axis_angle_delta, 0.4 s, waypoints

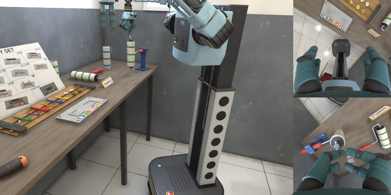R 301 -535 1108, 0 0 -100, 90 44 0, 0, tips 2 -1 132, 19 15 109, -19 12 106, -19 -12 106. L 454 -22 1194, 0 0 -100, 0 -100 0, 112, tips 19 66 131, 19 -66 131, -19 -66 131, -19 66 131. Base. Camera 478 933 1260, -20 -89 -40, -98 20 3

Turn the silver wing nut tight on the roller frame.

right position: 0.5 0.3 -2.3; rotation: 0.88 0.47 0.09 0.2; thumb: 0.0 0.0 -0.1; index: 0.0 -0.1 -0.3; middle: 0.0 0.0 0.0; ring: 0.0 0.0 0.1
left position: -0.1 0.0 0.1; rotation: -0.68 -0.71 -0.16 0.1
base: 0.0 0.0 0.0
